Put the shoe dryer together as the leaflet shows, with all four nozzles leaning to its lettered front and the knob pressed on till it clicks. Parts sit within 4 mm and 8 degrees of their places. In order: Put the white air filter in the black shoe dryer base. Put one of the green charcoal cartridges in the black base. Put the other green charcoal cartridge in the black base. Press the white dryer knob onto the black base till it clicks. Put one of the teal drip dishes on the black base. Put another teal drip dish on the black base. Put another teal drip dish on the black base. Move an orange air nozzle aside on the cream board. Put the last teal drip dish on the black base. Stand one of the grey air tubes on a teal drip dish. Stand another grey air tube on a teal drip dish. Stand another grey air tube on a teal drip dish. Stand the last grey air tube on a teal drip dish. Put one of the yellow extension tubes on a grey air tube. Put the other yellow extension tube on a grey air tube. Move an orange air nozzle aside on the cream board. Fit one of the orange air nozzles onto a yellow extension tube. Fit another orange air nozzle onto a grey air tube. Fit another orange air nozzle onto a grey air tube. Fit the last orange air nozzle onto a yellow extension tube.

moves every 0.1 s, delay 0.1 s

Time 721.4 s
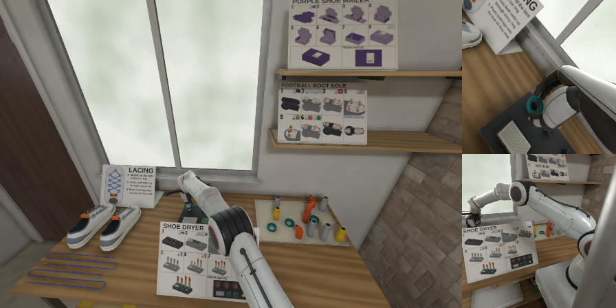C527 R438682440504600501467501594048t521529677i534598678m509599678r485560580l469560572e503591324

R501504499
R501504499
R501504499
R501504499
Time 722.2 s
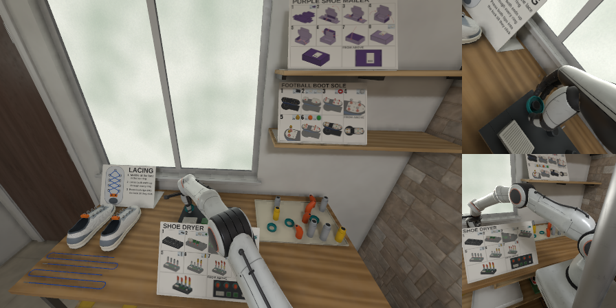C527 R438687440504600501467500594048t521529677i534598678m509599678r486560579l469560572e503593325

R501504499
R501504498
R501503498
hold
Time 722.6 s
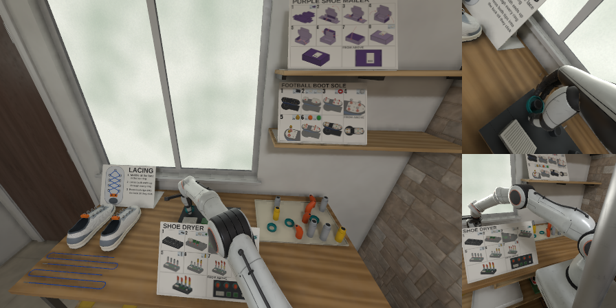C527 R438689440504600501467501594048t522529677i534598678m509599678r486561579l469560572e503594325

hold
Rt501507499i500497500m500496499
R501500499500499500500t501500500i500499500m500499500
Rt500499500i500501500m500501500
R501500499500500500500t500499500i500502500m500502500
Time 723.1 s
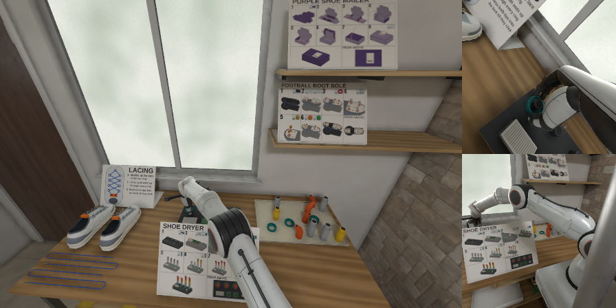C527 R438690440504600501466501594050t522527677i534598678m509599678r486561579l469560572e503594325

Rt500499500i500503500m500503500
R501498499t500498500i500503500m500503500
R502488499t499492500i500512500m500509500r500498505l501498504
R506476498i500513500l500498504
